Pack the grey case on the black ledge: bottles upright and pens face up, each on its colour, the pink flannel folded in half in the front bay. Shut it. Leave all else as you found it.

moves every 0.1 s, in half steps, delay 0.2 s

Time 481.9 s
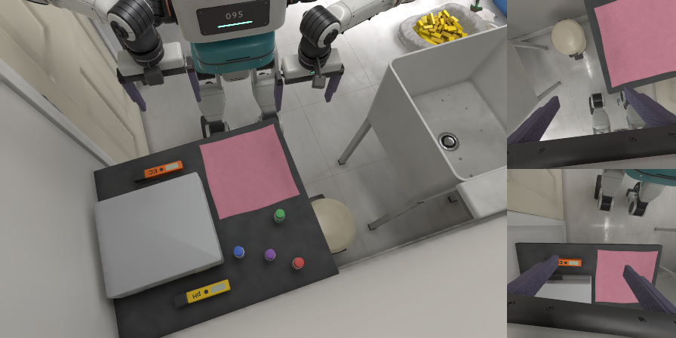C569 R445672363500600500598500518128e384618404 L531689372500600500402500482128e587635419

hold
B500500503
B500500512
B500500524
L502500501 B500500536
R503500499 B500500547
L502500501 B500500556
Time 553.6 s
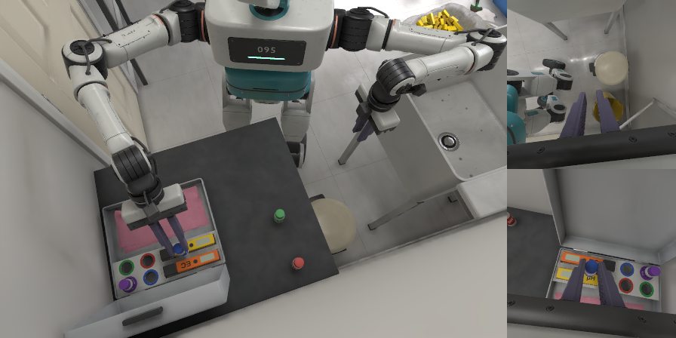C569 R445700274515584448404500473024e399647377 L573710357500600500531500405020e638661389

R431494455499546502500
R462504435499540502500
R490532436499530502500
R507556452499520502500
R508542473499510502500
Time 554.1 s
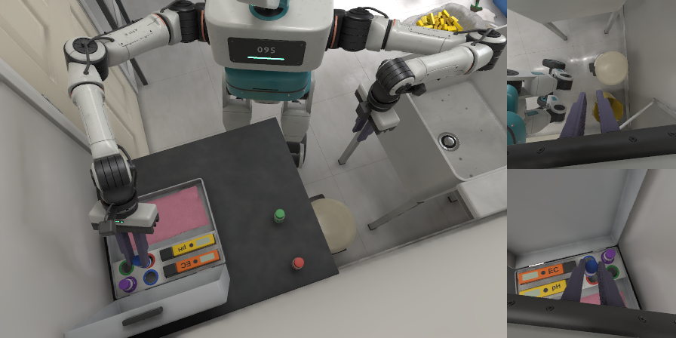C569 R426699265494584446401501512024e405646372 L573710357500600500531500405020e638661389

R503514491
R503500499
hold
hold
hold
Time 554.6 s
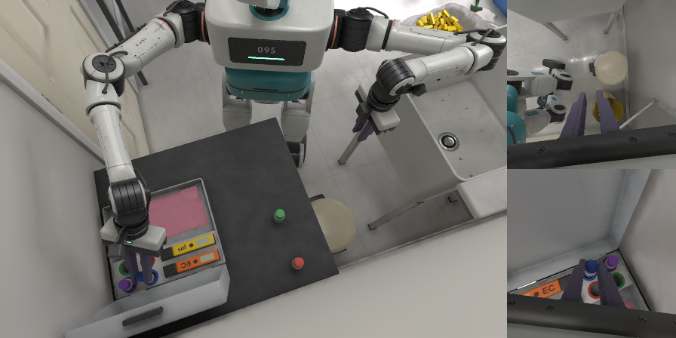C569 R427707258488584447402500521024e412650366 L573710357500600500531500405020e638661389

R499510504
R498522506
R499530504
R500532500
R500532500
R500528500
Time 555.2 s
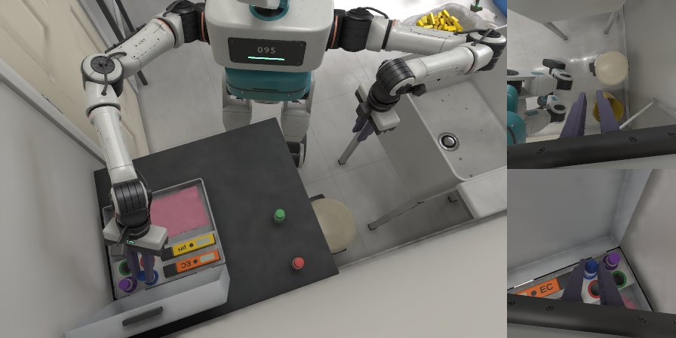C569 R427712259488584447402500521024e410652366 L573710357500600500531500405020e638661389

R500516500
hold
hold
R500502500501500498519
hold
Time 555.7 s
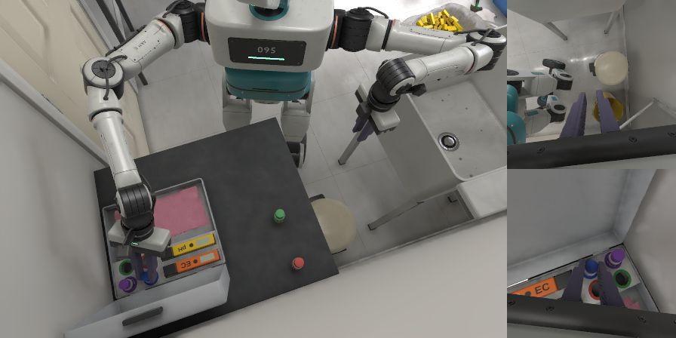C569 R427716259488584447402500521024e410653366 L573710357500600500531500405020e638661389

hold
hold
R500502500
hold
R510478508500496500500
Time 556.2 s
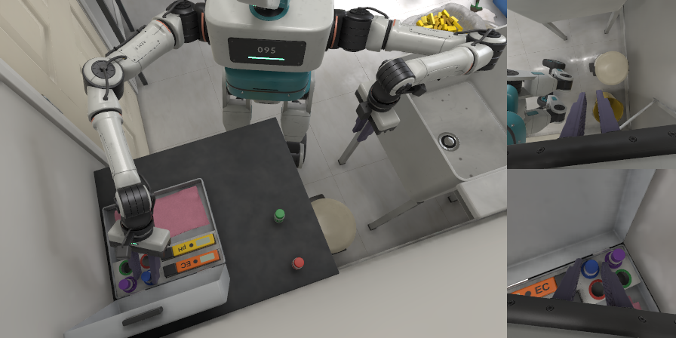C569 R427717259489584447402500521043e410654366 L573710357500600500531500405020e638661389

R527442521500490500500e494462517
R554432533500476500500e486456525
R585456542500456500500e476478523
R602482547500444500500
R606492548500442500500
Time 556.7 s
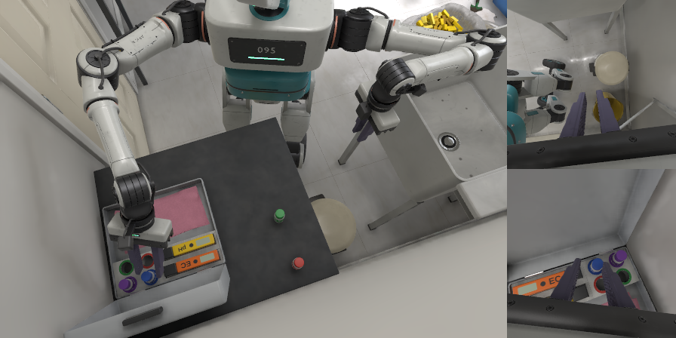C569 R433707263494584446401500511043e408647369 L573710357500600500531500405020e638660389

R610492549500442500500
R609494551501442498500
R607496550501442498500
R606496552501444498500
R608496553501444498500
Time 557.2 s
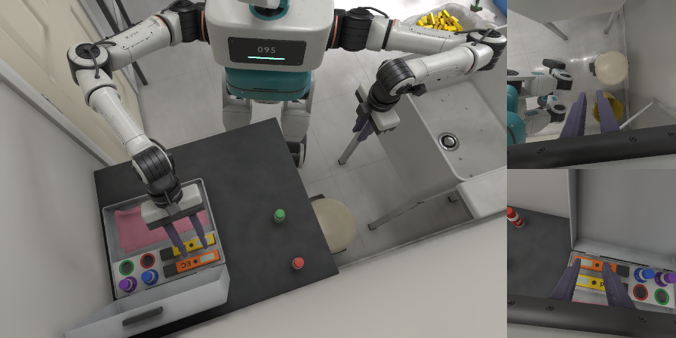C569 R466703278525584451412500453043e404649371 L573710357500600500531500405020e638660389

R606494552500442500500e527508480
R604494554500442500500
R603494555500444500500
R598502553501446498500
R589516548501450498500
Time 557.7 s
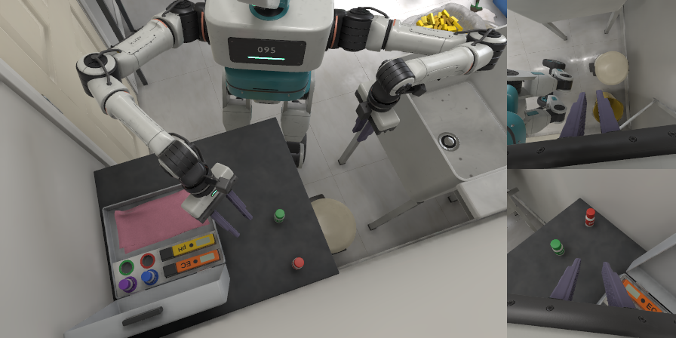C569 R495702293547584472449500414043e412652365 L573710357500600500531500405020e638660389

R564520534500464500500
R529512515500484500500
hold
hold
hold
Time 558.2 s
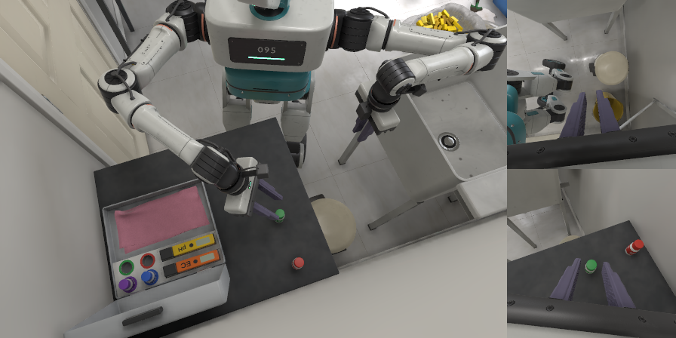C569 R512705302554584488479500402043e420656360 L573710357500600500531500405020e638660389

R505524498
R512550496
R517560496
R515554495
R508534496
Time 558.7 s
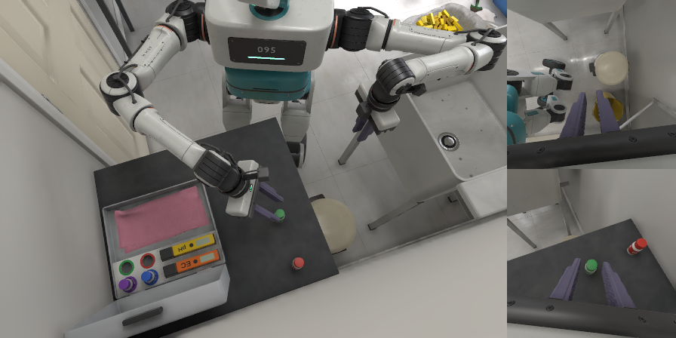C569 R513712301554584488479500402043e421660359 L573710357500600500531500405020e638660389

R501510498499500502500
hold
hold
R500500500500500500477
hold
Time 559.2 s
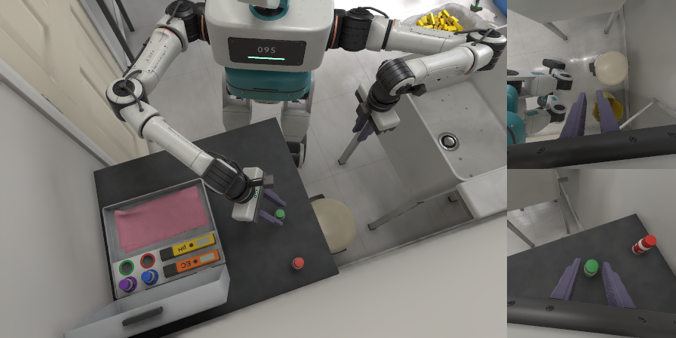C569 R515718300553584488479500402043e422662358 L573710357500600500531500405020e638660389

hold
hold
hold
R500500500500500500493
R498494499
R489458496500502500500
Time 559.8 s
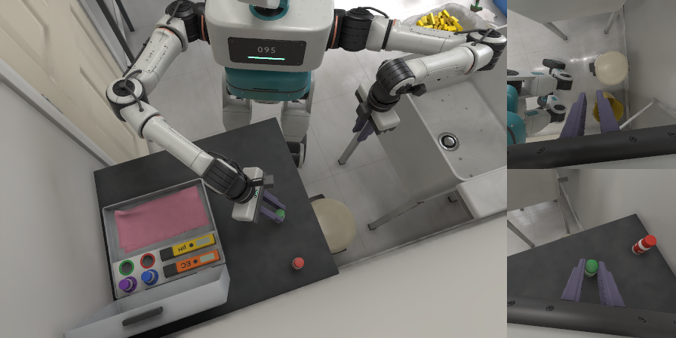C569 R515718301553584488479500402023e422662358 L573710357500600500531500405020e638660389

R472424490500508500500e489458511
R442432478500524500500e466456524
R413460465500542500500e445466533
R398480460501548498500
R395490461502548501500
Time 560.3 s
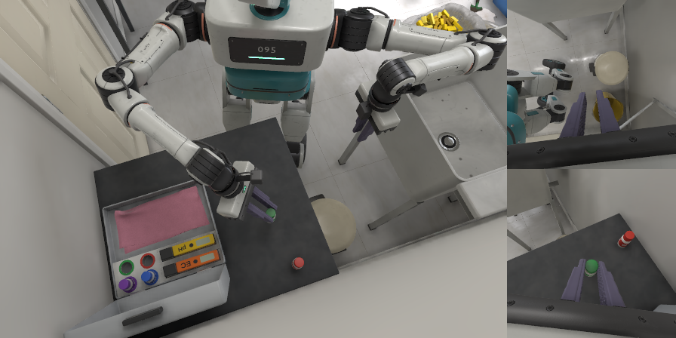C569 R503704296550584478461500408023e415653363 L573710357500600500531500405020e638660389

R397494462502546501500
R395494461499546502500
R392496462499546502500
R392494462500546500500
R392494462500546500500e478484524
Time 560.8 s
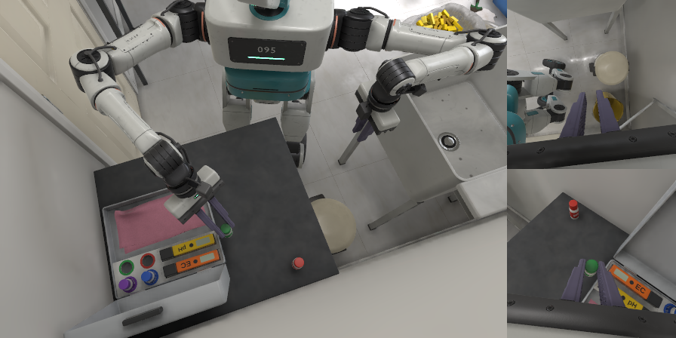C569 R473702285536584459425500434023e402650372 L573710357500600500531500405020e638660389

R392492462499546502500
R392492464499546502500
R392496464502546501500
R392494464500548500500
R393494467499548502500
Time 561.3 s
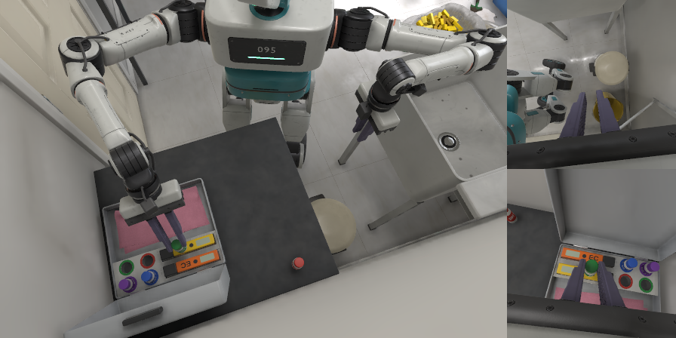C569 R443700275515584448404501473023e398648377 L573710357500600500531500405020e638660389

R392494468499546502500
R395502467499544502500
R412530474499538502500
R437554481499528502500e507514488
R466540489499514502500
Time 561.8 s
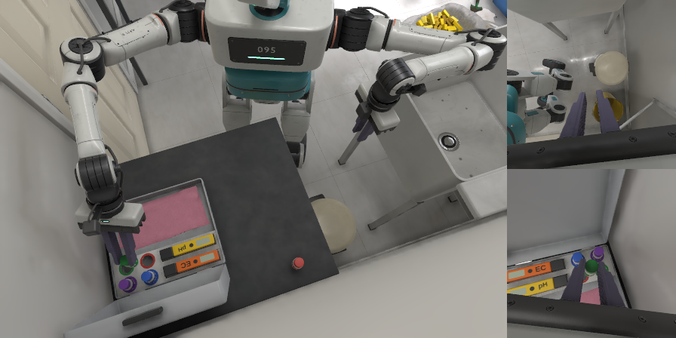C569 R416700267494584446401500512023e399648376 L573710357500600500531500405020e638660389

R491512497500504500500
hold
R502500501
hold
hold
R497510501
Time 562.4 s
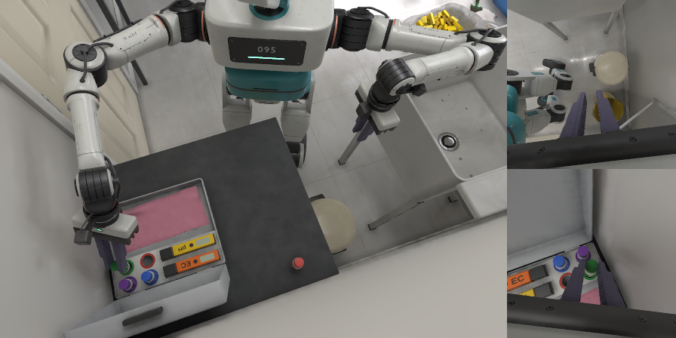C569 R410707265488584447402500521023e400650374 L573710357500600500531500405020e638660389

R497522501
R498530499
R500530500
R500530500
R500526500
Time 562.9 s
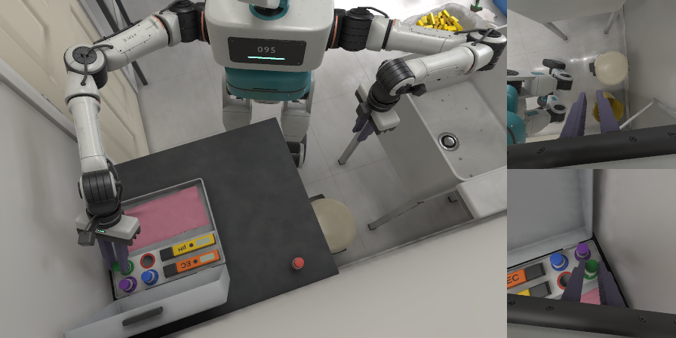C569 R410713265488584447402500521023e399652374 L573710357500600500531500405020e638660389

R500516500
hold
hold
R500504500500500500519
hold
hold
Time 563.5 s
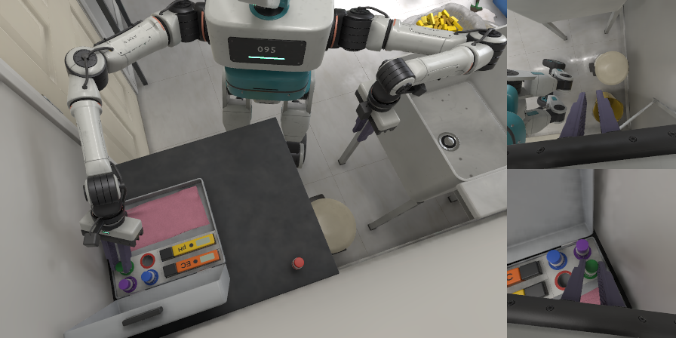C569 R410716265488584447402500521023e399653374 L573710357500600500531500405020e638660389

hold
hold
hold
R500478511
R497444531500498500500
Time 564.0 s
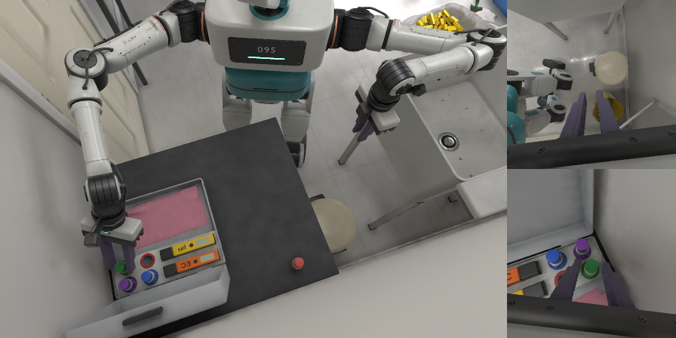C569 R410717265488584447402500521042e399654374 L573710357500600500531500405020e638660389

R498436552500492500500
R505460572500486500500
R531486567503482499500
R571494539503478499500e491488518
R598496513502476501500e514486492
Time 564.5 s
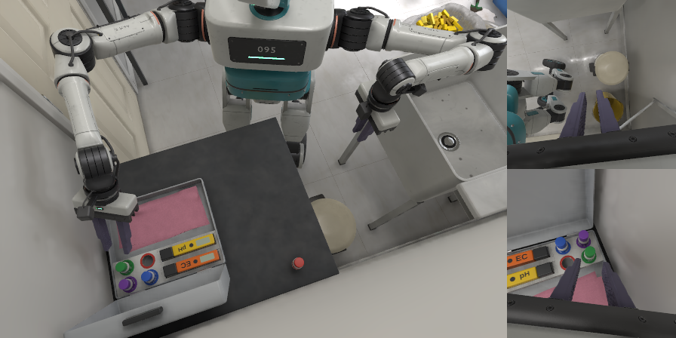C569 R411706278492584446401500514042e391649383 L573710357500600500531500405020e638660389

R606498501500478500500e526486476
R606498495500480500500
R603498491500480500500
R604498490501482498500
R604496490501482498500
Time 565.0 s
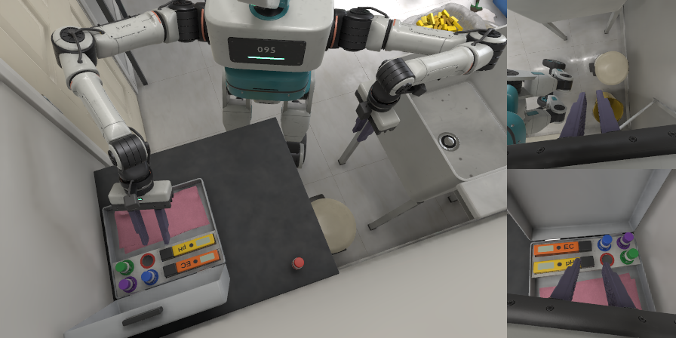C569 R440704280504584446400499491042e396645379 L573710357500600500531500405020e638660389

R604496490500482500500
R602498489500482500500e556488465
R602496489500484500500e557492466
R604494490498484499500e557498468
R604496490498482499500
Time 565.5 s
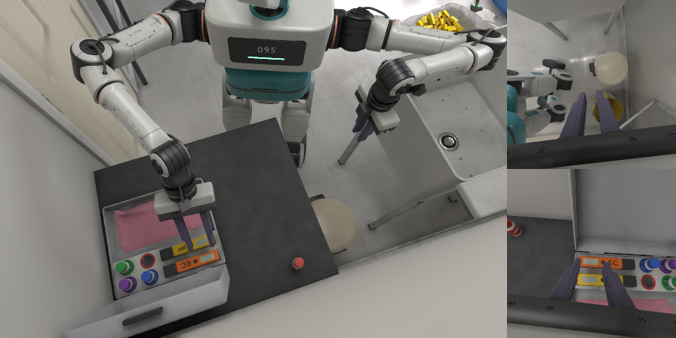C569 R469703277513584448403500475042e411643369 L573710357500600500531500405020e638660389

R602496489500482500500
R603496491501482498500
R603496491499482497500
R602496489498484499500
R602496489498484499500
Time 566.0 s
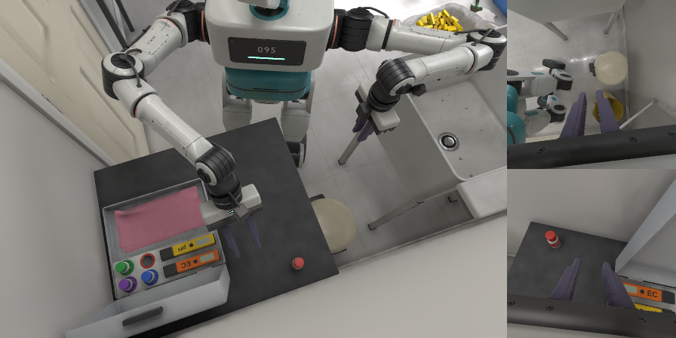C569 R495703275522584451408500461042e426645362 L573710357500600500531500405020e638660389

R599504492500484500500
R593516492498484499500
R569520493498488499500
R531510497
hold
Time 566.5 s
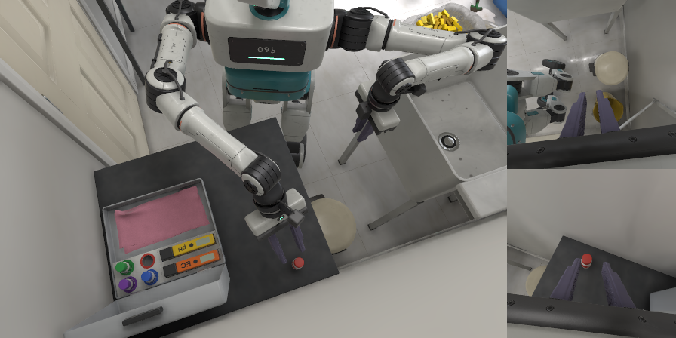C569 R523705272529584454416500446042e451651356 L573710357500600500531500405020e638660389

R498500499
hold
hold
R505524491
R508548484500498500500
R511560483
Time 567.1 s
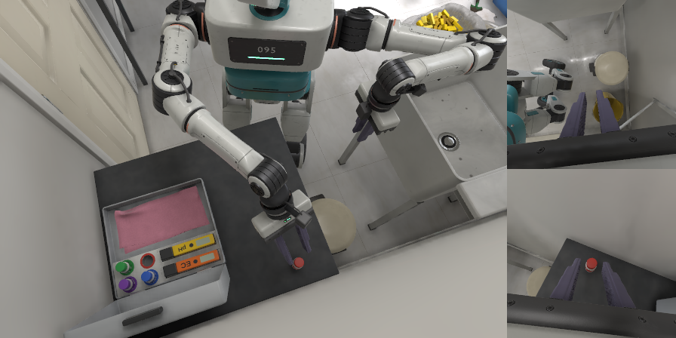C569 R524706271529584454416500446042e452653355 L573710357500600500531500405020e638660389

R509552482
R506530489
R501510496
hold
hold
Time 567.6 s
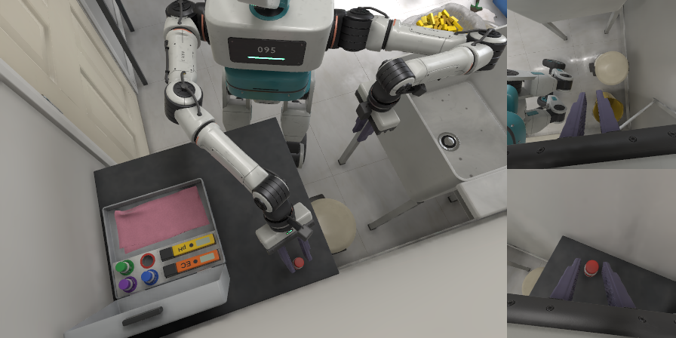C569 R526718267530584454416500445042e456660354 L573710357500600500531500405020e638660389

R500498500500500500477
hold
hold
hold
R500500500500500500492
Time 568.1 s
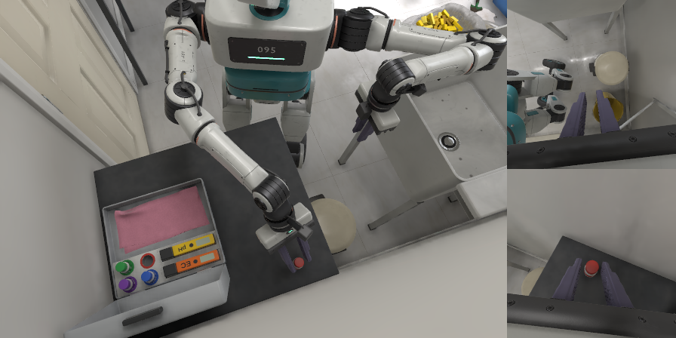C569 R526718268530584454416500445024e456660354 L573710357500600500531500405020e638660389

hold
R498494499
R489458502500500500504
R473422505500502500500
R441430510500506500500
R412460514500512500500e414454513
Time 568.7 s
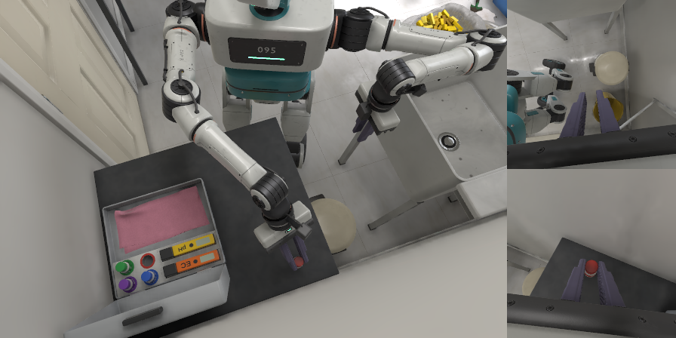C569 R523709268529584454416500446024e453655355 L573710357500600500531500405020e638660389

R396482517500514500500
R392490520503514499500
R392494520502514501500
R391496517502512501500
R393494518502512501500
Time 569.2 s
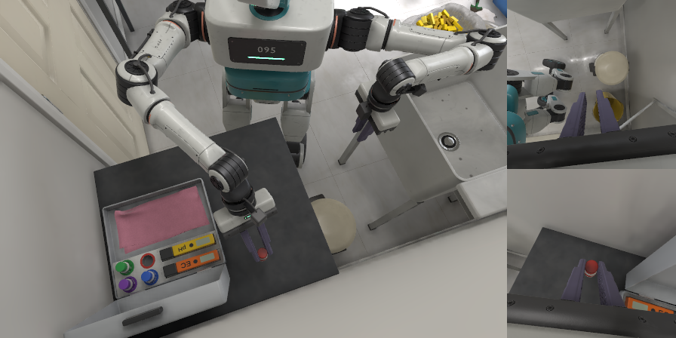C569 R499703272524583451410500456024e433647359 L573710357500600500531500405020e638661389

R393494518502514501500
R393494518500514500500
R393494518502512501500
R393494518502512501500e439498543
R393494518500514500500e442498547
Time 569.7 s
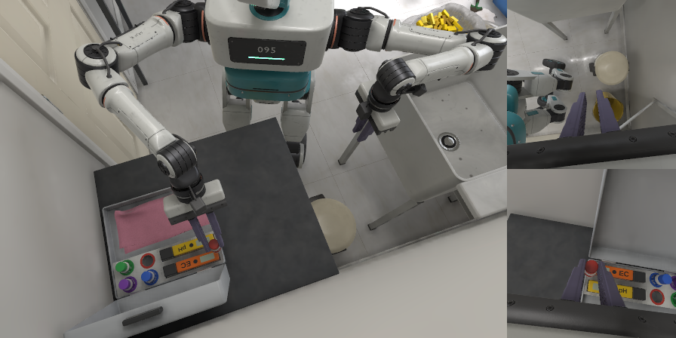C569 R466701278518584448405500468024e406645371 L573710357500600500531500405020e638661389

R393494518500514500500e447502546
R392494515502514501500
R391494511502516501500
R395494501499520502500
R415496475499518502500
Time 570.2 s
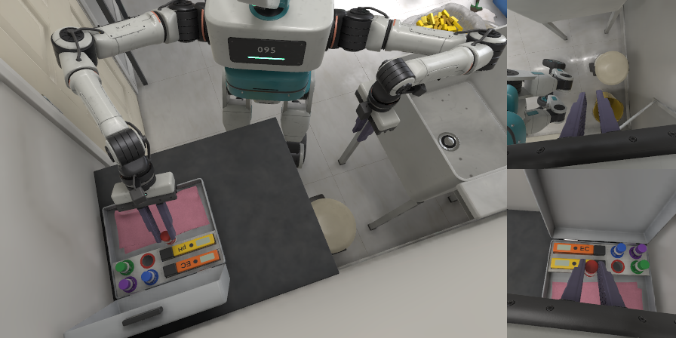C569 R436699282511584447402501482024e392647384 L573710357500600500531500405020e638661389

R442502449500516500500
R478532439502512501500
R505556446499508502500
R510544467
hold
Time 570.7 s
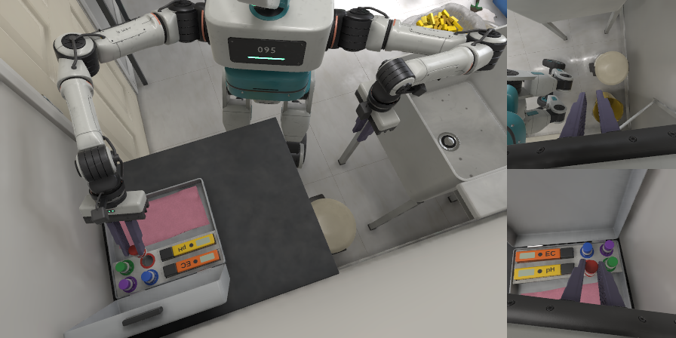C569 R423703272504584447400501494024e394649380 L573710357500600500531500405020e638660389

hold
hold
R501512498
R501524498
R500530500
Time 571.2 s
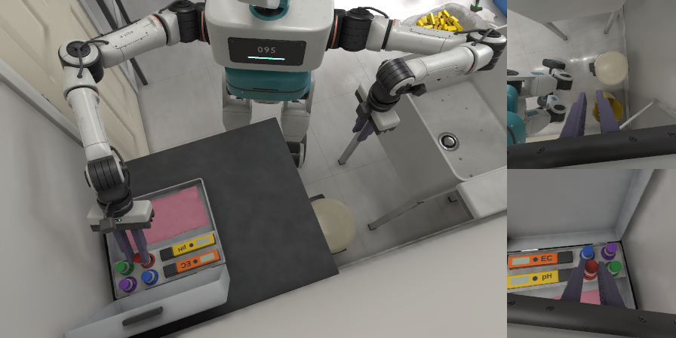C569 R424708269503584446400500495024e396652377 L573710357500600500531500405020e638660389

R500530500e501502498
R500530500e501504498
R502526501
R500518500
hold
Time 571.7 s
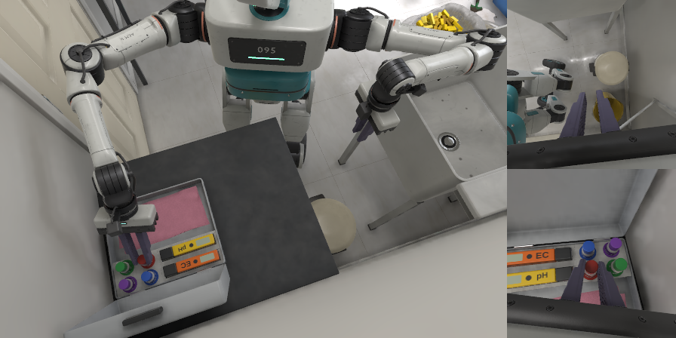C569 R424716269503584445400500495024e396654376 L573710357500600500531500405020e638661389

hold
R500504500500500500519
hold
hold
R500504500502500501500
R500502500
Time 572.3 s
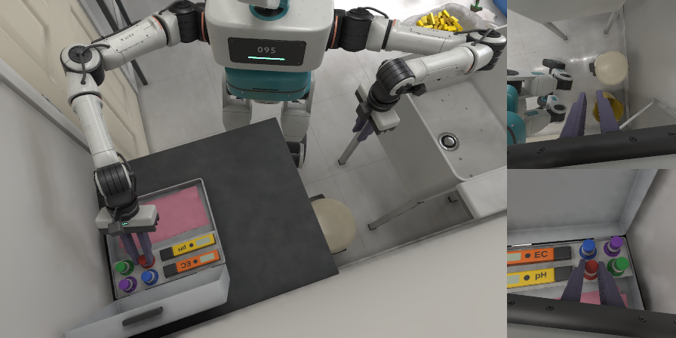C569 R424716269503584445400500495034e396654376 L573710357500600500531500405020e638661389

hold
R502490501
R503454503498500499500
R507412503496498499500
R518392492486494497500
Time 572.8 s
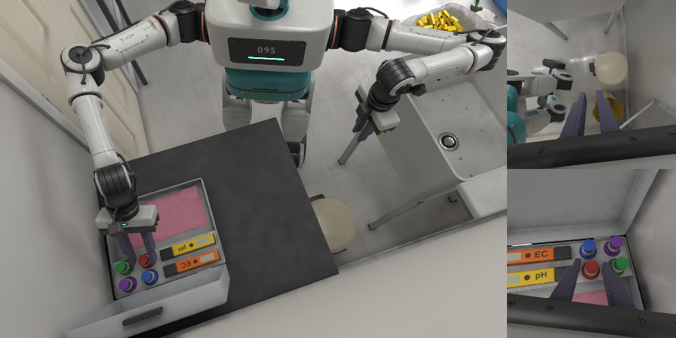C569 R424713270503584445400500495043e396653377 L573710357500600500531500405020e638661389

R529392479474488497500
R532394471470486495500
R533394468470486493500e498482512
R536394466469486493500e502482507
R538394467468486494500
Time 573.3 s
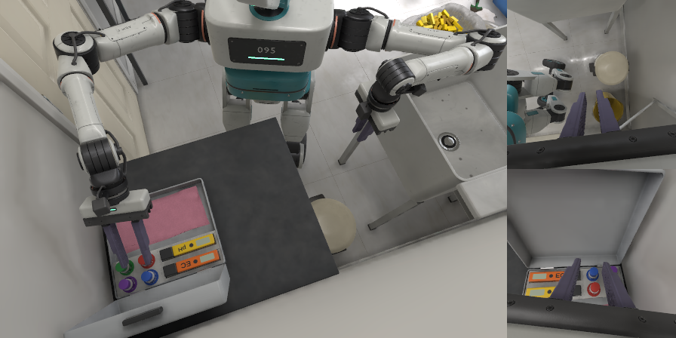C569 R432683264512569429401502485043e395646381 L573710357500600500531500405020e638661389

R537394469468486494500
R537398465470486495500
R537416452476488495500
R536438443482492496500
R521466461488496498500
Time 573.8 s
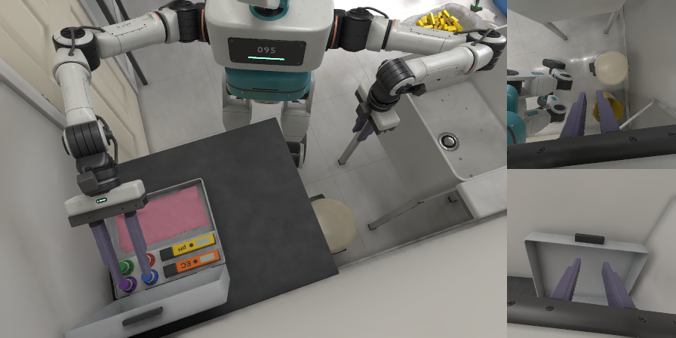C569 R442655254525547416404501472043e399644378 L573710357500600500531500405020e638661389

R505490487
hold
R500500500
R500500500500500500540
R500500500500500500540
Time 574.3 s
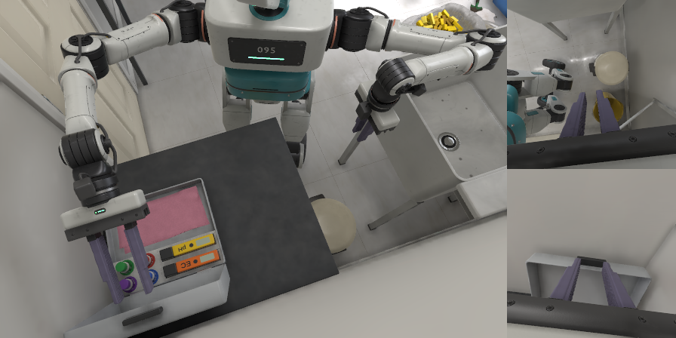C569 R445651249527542414405500470043e402644375 L573710357500600500531500405020e638661389

R500500500500500500540
R500500500500500500540
R500500500500500500540
R500500500500500500528
hold
hold
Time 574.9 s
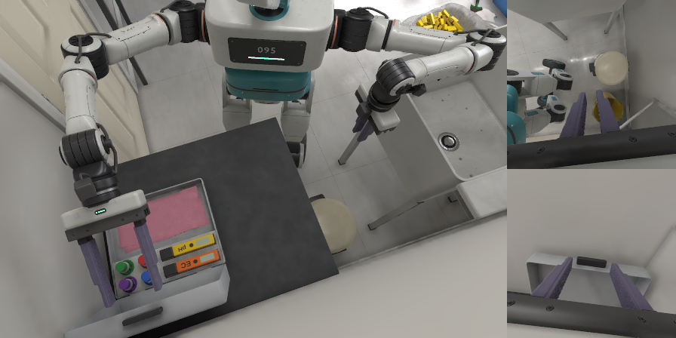C569 R445651249528542414405500470083e402644375 L573710357500600500531500405020e638661389

hold
hold
R501502498
R505510481
R511520459
R516526451
